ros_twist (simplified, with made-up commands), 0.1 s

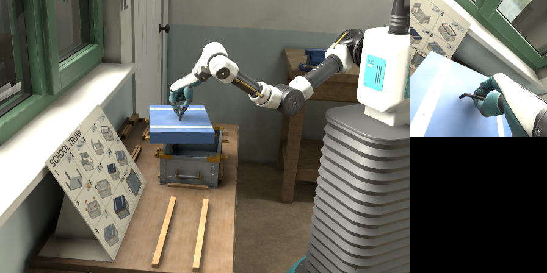R 667 -250 235, -1 -1 -100, 79 -61 0, 0, tips 15 46 122, 23 52 124, 6 52 124, -10 38 59, -21 38 54. Base. Camera 1259 1123 765, -41 -83 -38, -90 43 4

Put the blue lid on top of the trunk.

twist: {linear: {x: -0.004, y: -0.017, z: -0.001}, angular: {x: 0.00, y: 0.00, z: 0.00}}
gripper: {position: 0.000}
thumb: {thumb_x: 0.000, thumb_y: 0.000, thumb_z: 0.000}
index: {index_x: 0.000, index_y: 0.000, index_z: 0.000}
middle: {middle_x: 0.000, middle_y: 0.000, middle_z: 0.000}
ring: {ring_x: 0.000, ring_y: 0.000, ring_z: 0.000}
little: {little_x: 0.000, little_y: 0.000, little_z: 0.000}
cmd_vel: {linear: {x: 0.000, y: 0.000}, angular: {z: 0.00}}
